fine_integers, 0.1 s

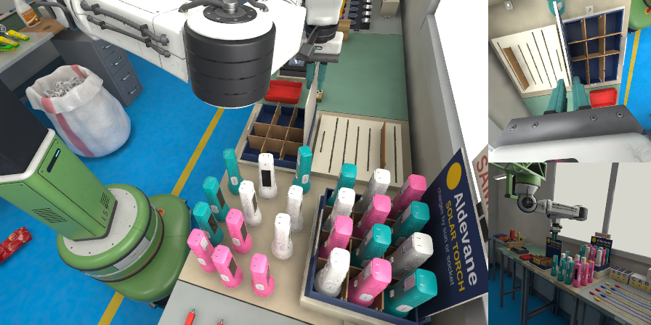R 785 26 211, 0 0 -100, -93 36 0, 16. Base. Camera 614 -548 630, -5 63 -78, 99 -6 -11
78484,2638,21058,-17723,25922,-75,1600,0,0,0

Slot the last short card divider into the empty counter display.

78505,2636,22519,-17726,25914,-78,1600,0,-3,-2
